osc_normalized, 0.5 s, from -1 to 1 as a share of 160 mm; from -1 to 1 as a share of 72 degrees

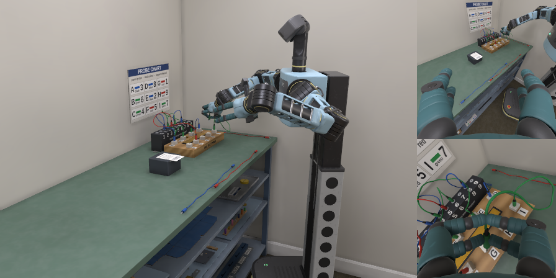R 460 -452 175, 42 -66 -62, -90 -26 -34, 0, tips 19 -5 108, 19 6 107, -19 10 107, -19 -10 108. L 361 461 392, 31 -86 -40, -94 -34 0, 112, tips 19 66 131, 19 -66 131, -19 -66 131, -19 66 131. Base. Camera 443 1759 685, 1 -96 -28, -100 -1 0

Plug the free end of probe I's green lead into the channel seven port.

[0.640, -0.310, 0.384, -0.234, -0.114, 0.251, 1.00, 0.000, 0.000, 0.000, 0.000, 0.000, 0.000, 0.000, 0.000, 0.000, 0.000, 0.000, 0.000, 0.001, -0.002, 0.000, 0.000, 0.000, 0.000, -1.00, 0.000, 0.000, 0.000, 0.000, 0.000, 0.000, 0.000, 0.000, 0.000, 0.000, 0.000, 0.000, 0.000, 0.000, 0.000]
